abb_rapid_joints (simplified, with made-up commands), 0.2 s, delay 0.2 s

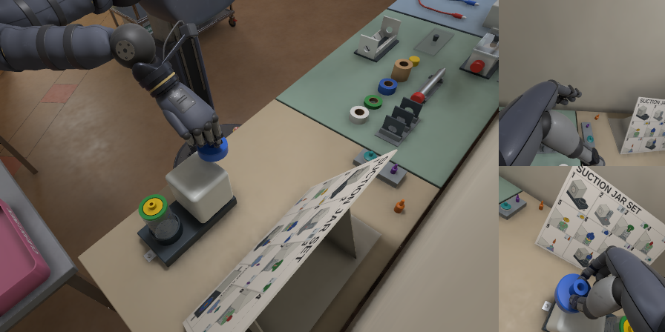R joints 73 94 -75 130 66 -57 52, 436 -360 203, 1 13 -99, 99 -11 0, 11, tips 15 28 124, 15 62 126, 6 45 62, -10 42 56, -22 41 51. L joints 54 22 -15 103 57 -86 63, 605 97 376, 4 -81 -59, -100 -8 4, 96, tips 15 12 123, 21 -106 124, 4 -106 125, -13 -107 122, -28 -104 102. Torso joints 721. Camera 808 -628 683, -44 43 -79, 77 63 -9
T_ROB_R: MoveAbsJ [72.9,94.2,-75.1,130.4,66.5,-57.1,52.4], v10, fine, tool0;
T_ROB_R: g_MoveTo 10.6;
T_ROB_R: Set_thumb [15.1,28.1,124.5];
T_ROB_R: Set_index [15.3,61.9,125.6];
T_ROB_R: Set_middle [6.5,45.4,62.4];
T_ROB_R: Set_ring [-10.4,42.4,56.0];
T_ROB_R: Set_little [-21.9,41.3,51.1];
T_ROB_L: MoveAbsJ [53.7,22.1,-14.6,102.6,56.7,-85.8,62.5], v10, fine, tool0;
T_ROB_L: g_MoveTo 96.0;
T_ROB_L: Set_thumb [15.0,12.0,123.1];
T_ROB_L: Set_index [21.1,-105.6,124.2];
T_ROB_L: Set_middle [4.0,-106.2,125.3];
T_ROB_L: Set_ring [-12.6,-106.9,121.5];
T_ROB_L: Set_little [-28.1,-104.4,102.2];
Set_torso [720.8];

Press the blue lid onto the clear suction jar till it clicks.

T_ROB_R: MoveAbsJ [75.6,99.0,-77.7,116.4,95.2,-49.4,7.7], v300, fine, tool0;
T_ROB_R: g_MoveTo 0.0;
T_ROB_R: Set_thumb [16.1,42.9,120.6];
T_ROB_R: Set_index [17.6,47.7,121.1];
T_ROB_R: Set_middle [6.4,45.1,62.7];
T_ROB_R: Set_ring [-10.6,42.6,55.7];
T_ROB_R: Set_little [-21.3,40.8,51.4];
T_ROB_L: MoveAbsJ [53.9,22.1,-14.6,102.6,56.7,-85.9,62.6], v10, fine, tool0;
Set_torso [719.3];
